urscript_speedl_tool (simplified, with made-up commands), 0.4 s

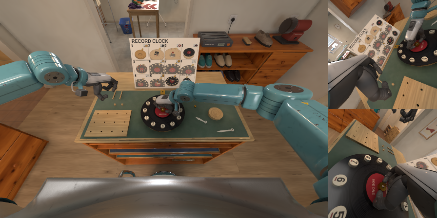R -4 515 351, 1 100 0, -86 1 51, 16, tips 17 25 107, 17 69 108, 7 43 68. L -247 375 345, 0 100 0, -48 0 -87, 15, tips 17 -26 106, 17 -68 108, 6 -44 74. Base. Head 0 55. Camera 552, 0 82 57, 100 0 0

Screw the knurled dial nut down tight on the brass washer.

right: speedl(in_tool([-0.003, 0.003, -0.001, -0.01, -0.03, -1.38]), a=5)
right: rq_move(212)
right: set_thumb([0.000, 0.000, 0.000])
right: set_index([0.000, 0.000, 0.000])
right: set_middle([0.000, -0.002, 0.010])
left: speedl(in_tool([0.000, 0.000, 0.000, 0.00, 0.00, 0.00]), a=5)
left: rq_move(215)
left: set_thumb([0.000, 0.000, 0.000])
left: set_index([0.000, 0.000, 0.000])
left: set_middle([0.000, 0.000, 0.000])
set_base([0.000, 0.000, 0.000])
set_head([0.00, 0.00])
